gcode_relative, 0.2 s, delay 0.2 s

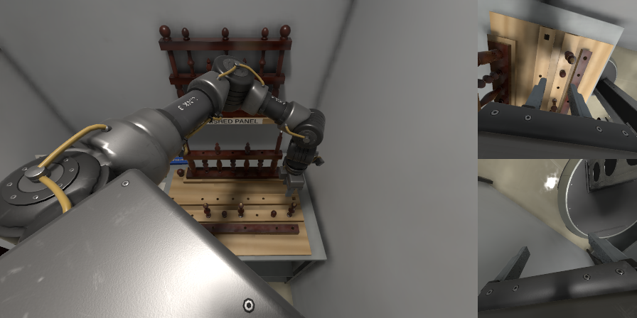R 10 -298 622, 1 2 -100, 1 100 2, 110. L 520 150 988, -1 0 -100, -77 -64 0, 41. Base. Head 39 50. Camera 110 48 1610, 50 41 -77, 63 -78 0

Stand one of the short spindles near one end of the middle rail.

T2 G91 G1 X0.9 Y-8.9 Z-45.8
